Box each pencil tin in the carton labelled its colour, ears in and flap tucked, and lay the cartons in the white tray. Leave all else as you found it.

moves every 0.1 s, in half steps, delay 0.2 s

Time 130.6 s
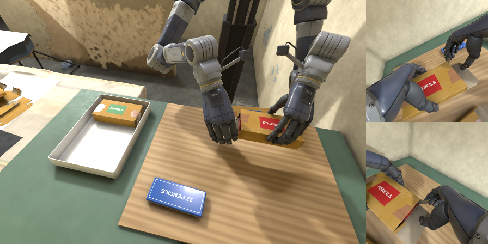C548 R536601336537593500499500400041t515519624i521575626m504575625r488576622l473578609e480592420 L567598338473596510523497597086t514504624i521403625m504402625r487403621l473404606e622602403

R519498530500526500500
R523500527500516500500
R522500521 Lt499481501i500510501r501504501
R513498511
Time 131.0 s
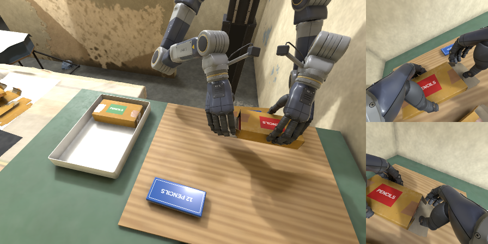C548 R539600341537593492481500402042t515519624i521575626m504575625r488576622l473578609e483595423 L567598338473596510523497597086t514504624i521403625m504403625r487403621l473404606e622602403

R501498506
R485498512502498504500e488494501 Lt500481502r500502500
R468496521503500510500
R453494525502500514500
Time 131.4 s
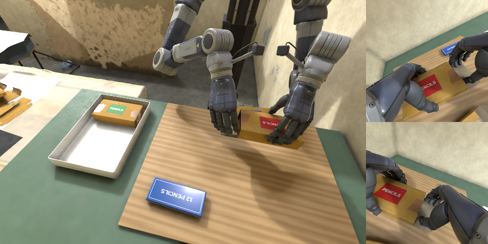C548 R541600343536593492480500402042t515519624i521575626m504575625r488576622l473578609e484596423 L567598338473596510523497597086t514504624i521403625m504403625r488403622l473404606e622602403

R449496529504500517500
R459512524506500521500
R474528515506500523500
R491536509506500523500
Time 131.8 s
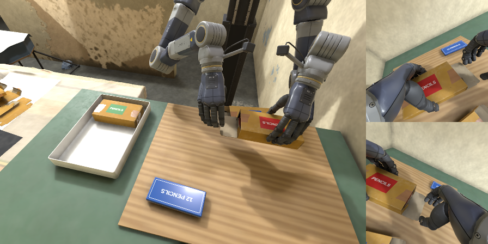C548 R530600348526597495479500402042t515519624i521575626m504575625r488576622l473578609e480596426 L567598338473596510523497597086t515504624i521403625m504403625r487403621l473404606e622602403

R502536504504500519500
R504522500501500510500
R502506502
R502500502
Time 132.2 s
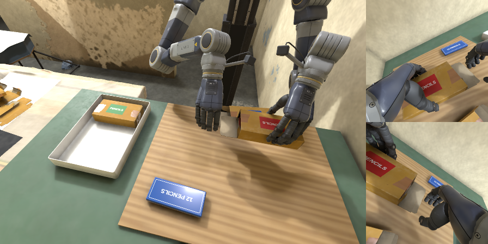C548 R528608350511599498479500402042t515519624i521575626m504575625r488576622l473578609e481596427 L567598338473596510523497597086t515504624i521403625m504403625r487403621l473404606e622602403

hold
hold
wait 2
R498500504499498490500
R496500504496498477500e494514534
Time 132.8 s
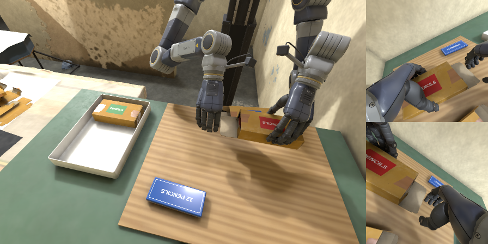C548 R528608350511599498479500402042t515519624i521575626m504575625r488576622l473578609e481597427 L567598338473596510523497597086t515504624i521403625m504403625r487403621l473404606e622602403

R496500504493500471500
R498500502491500469500 L500498502
R500500502493500469500
R502502502493500469500
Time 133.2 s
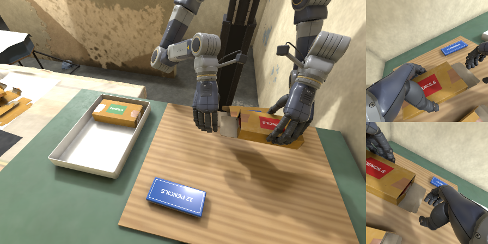C548 R528608350527596495480500402042t515519624i521575626m504575625r488576622l473578609e481599433 L567598338473596510523497597086t515504624i521403625m504403625r487403621l473404606e622602403

R502504502493500469500
R502504502493500469500
R502502500493500469500 Lr500503500l499502501
R502500500495500473500
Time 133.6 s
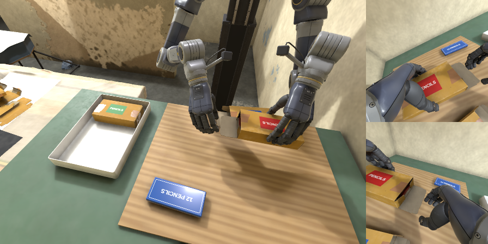C548 R529609350549586490480500402042t515519624i521575626m504575625r488576622l473578609e485605443 L567598338473596510523497597086t515504624i521403625m504403625r487403621l473404606e622602403

R504486500
R506472501500500500500
R512464501501500508500e471484467
R516464500501500510500
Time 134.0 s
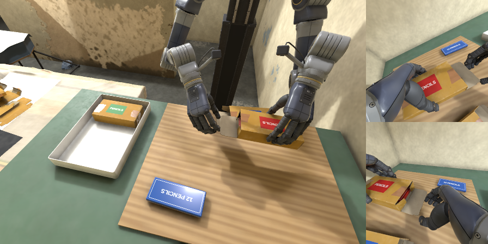C548 R530607349561578488480500402042t515519624i521575626m504575625r488576622l473578609e488607448 L567598338473596510523497597086t515504624i521403625m504403625r487403621l472404606e622602403

R518466498501500512500
R522466498503500512500
R525470497503500512500
R525474497503500512500
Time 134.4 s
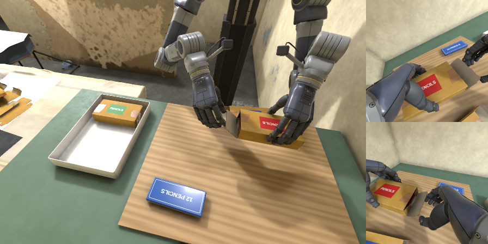C548 R533599349555583489480500402042t515519624i521575626m504575625r488576622l473578609e483603440 L567598338473596510523497597086t515504624i521403625m504403625r487403621l472404606e622602403

R525480497501500508500
R523482496500500504500
R520484498500500502500
R520488500
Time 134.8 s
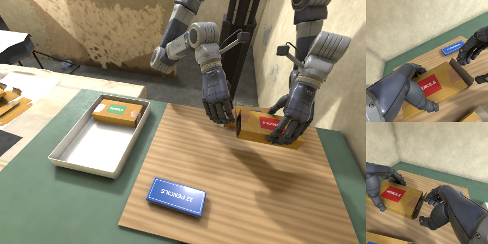C548 R539594347548587490480500402042t515519624i521575626m504575625r488576622l473578609e481597428 L567598338473596510523497597086t515504624i521403625m504403625r487403621l472404606e622602403

R518490500
R514492498
hold
R502498502i501500500
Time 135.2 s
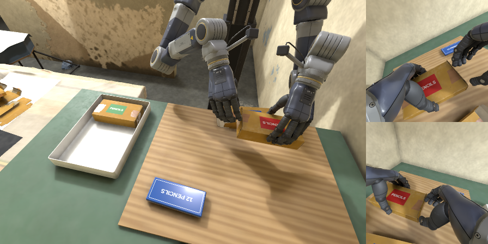C548 R543592347548587490480500402041t515519624i520575626m504575625r488576622l473578609e482596424 L567598338473596510523497597086t515504624i521403625m504403625r487403621l472404606e622602403

hold
hold
hold
R492498503
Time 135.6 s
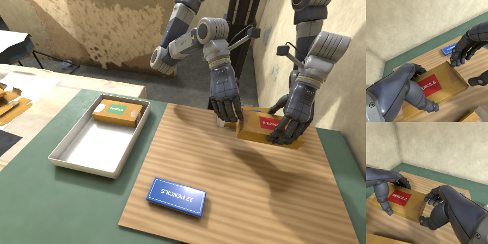C548 R543592347548587490480500402041t515519624i521575626m504575625r488576622l473578609e482596424 L567598338473596510523497597086t515504624i521403625m504403625r487403621l472404606e622602403

R483496504
R490486497
R503478488e491478473 Li501511502r500504501l501502501
R513484473
